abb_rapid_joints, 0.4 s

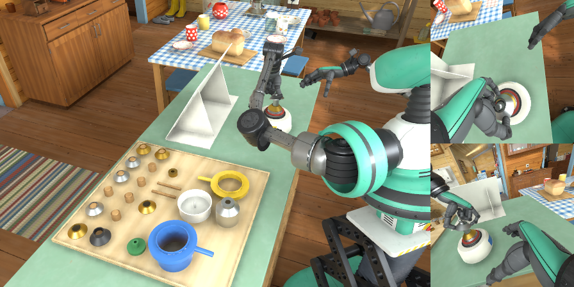R joints 67 37 -39 84 -84 63 -161, 612 -72 139, -28 71 -65, 92 39 4, 96, tips 15 -12 123, 21 106 124, 4 106 125, -13 107 122, -28 104 102. L joints 89 27 -54 77 69 -101 36, 594 111 140, -44 -8 -90, -89 16 42, 33, tips 15 -13 110, 16 -77 108, 6 -45 63, -10 -43 56, -22 -42 51. Torso joints 166. Base. Camera -422 748 858, 73 -27 -63, -35 -94 0
T_ROB_R: MoveAbsJ [67.2,37.4,-39.4,84.0,-84.4,63.0,-160.9], vmax, fine, tool0;
T_ROB_R: g_MoveTo 96.0;
T_ROB_R: Set_thumb [15.0,-12.0,123.1];
T_ROB_R: Set_index [21.1,105.7,124.2];
T_ROB_R: Set_middle [4.0,106.2,125.3];
T_ROB_R: Set_ring [-12.5,106.7,121.6];
T_ROB_R: Set_little [-28.1,104.4,102.2];
T_ROB_L: MoveAbsJ [89.0,27.5,-53.8,77.2,69.1,-100.8,35.6], vmax, fine, tool0;
T_ROB_L: g_MoveTo 32.5;
T_ROB_L: Set_thumb [14.6,-13.4,110.4];
T_ROB_L: Set_index [16.4,-76.6,107.5];
T_ROB_L: Set_middle [6.5,-45.3,63.0];
T_ROB_L: Set_ring [-9.8,-43.1,56.3];
T_ROB_L: Set_little [-22.2,-42.0,51.1];
Set_torso [166.2];
Set_base [0.0,0.0,0.0];

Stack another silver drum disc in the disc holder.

T_ROB_R: Set_thumb [14.9,-11.9,123.1];
T_ROB_L: MoveAbsJ [88.3,27.8,-53.8,77.9,68.8,-100.3,35.8], vmax, fine, tool0;
T_ROB_L: g_MoveTo 17.1;
T_ROB_L: Set_thumb [14.8,-28.6,107.2];
T_ROB_L: Set_index [18.4,-62.7,102.5];
T_ROB_L: Set_middle [6.5,-45.4,63.1];
T_ROB_L: Set_ring [-9.9,-43.2,56.2];
T_ROB_L: Set_little [-21.9,-42.0,51.0];
